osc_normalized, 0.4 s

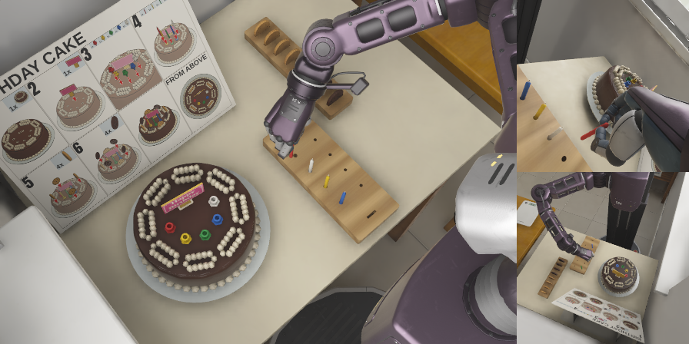R 405 -130 107, -1 5 -100, -20 98 5, 0, tips 15 30 89, 16 46 91, 5 37 55, -8 35 48, -18 34 44. Base. Camera 140 213 991, 28 -28 -92, -72 -70 -1

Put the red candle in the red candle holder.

[0.026, 0.479, 0.266, -0.002, 0.001, -0.183, 1.00, 0.000, 0.000, 0.000, 0.000, 0.000, 0.000, 0.000, 0.000, 0.000, 0.000, 0.000, 0.000, 0.000, 0.000, 0.000, 0.000, 0.000, 0.000]
